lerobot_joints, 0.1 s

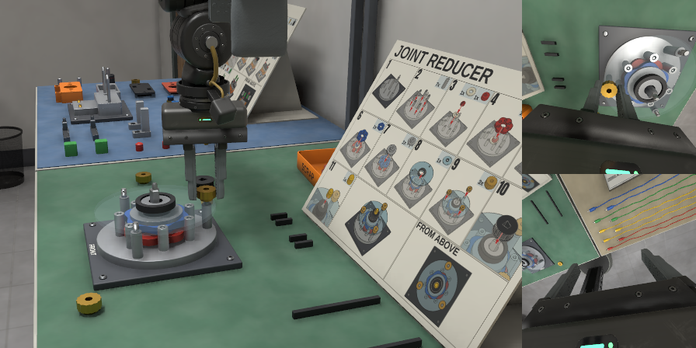R joints 143 33 -131 90 -84 42 134, 517 -350 370, 0 0 -100, 0 -100 0, 110. L joints 105 19 -121 100 -63 10 79, 529 168 79, 0 0 -100, -100 1 0, 27. Torso joints 747. Base. Camera 481 -652 398, 14 93 -34, 99 -15 1
{"right_j1.pos": 142.8, "right_j2.pos": 32.5, "right_j3.pos": -131.2, "right_j4.pos": 90.3, "right_j5.pos": -83.9, "right_j6.pos": 42.2, "right_j7.pos": 133.8, "right_grip.pos": 100, "left_j1.pos": 105.3, "left_j2.pos": 19.0, "left_j3.pos": -120.6, "left_j4.pos": 99.5, "left_j5.pos": -62.5, "left_j6.pos": 10.1, "left_j7.pos": 78.6, "left_grip.pos": 24, "t1.pos": 746.7, "forward.pos": 0.0, "left.pos": 0.0, "turn_left.pos": 0.0}

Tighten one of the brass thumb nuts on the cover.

{"right_j1.pos": 142.8, "right_j2.pos": 32.5, "right_j3.pos": -131.2, "right_j4.pos": 90.3, "right_j5.pos": -83.9, "right_j6.pos": 42.2, "right_j7.pos": 133.8, "right_grip.pos": 100, "left_j1.pos": 106.8, "left_j2.pos": 18.3, "left_j3.pos": -123.3, "left_j4.pos": 99.8, "left_j5.pos": -59.9, "left_j6.pos": 11.2, "left_j7.pos": 51.2, "left_grip.pos": 0, "t1.pos": 746.7, "forward.pos": -0.1, "left.pos": 0.0, "turn_left.pos": 0.0}
